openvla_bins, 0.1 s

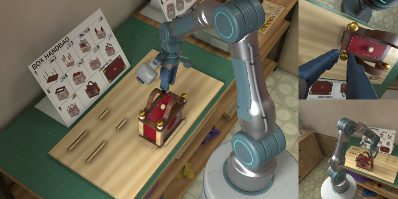R 60 -51 1658, -9 74 67, -54 53 -65, 25. Camera 1404, 0 -65 -76

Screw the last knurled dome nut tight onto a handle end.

130 129 128 128 101 95 72
